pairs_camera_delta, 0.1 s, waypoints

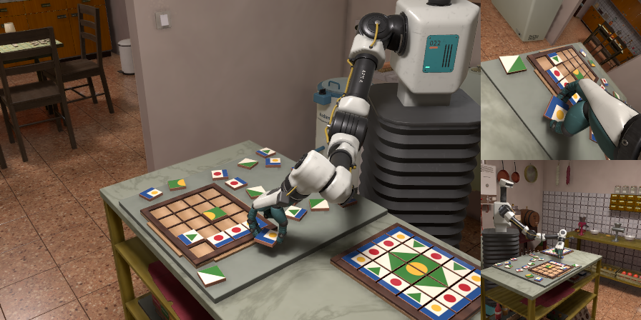R 67 180 1166, 3 90 44, -84 -22 50, 46, tips 15 15 124, 23 77 126, 6 77 125, -9 40 59, -21 39 53. Base. Camera 751, -3 -89 -45

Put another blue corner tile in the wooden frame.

position x=-22 y=-8 z=-4 rotation rx=-0.3 ry=-8.9 rz=-4.5 grip=-14 thumb thumb_x=+1 thumb_y=+11 thumb_z=-2 index index_x=-1 index_y=-6 index_z=-1 middle middle_x=+0 middle_y=-5 middle_z=-1 ring ring_x=+0 ring_y=+1 ring_z=-2 little little_x=+0 little_y=+0 little_z=-1 | base forward=+0 left=+0 turn_left=+0.1
